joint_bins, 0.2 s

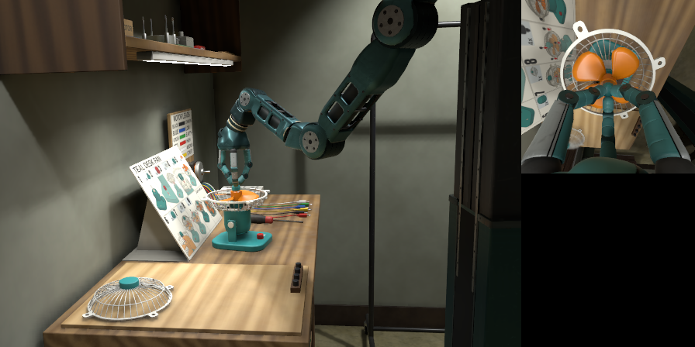R joints 46 35 83 11 -80 165, 465 -376 194, -1 0 -100, -87 49 1, 10, tips 0 -13 153, 11 7 153, -12 7 153. Torso joints 817. Base. Camera 383 1102 495, 1 -98 -19, -100 0 -3

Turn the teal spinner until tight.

138 138 110 179 106 48 14 128 128 128 128 128 128 129 128 128 128 128 128 128
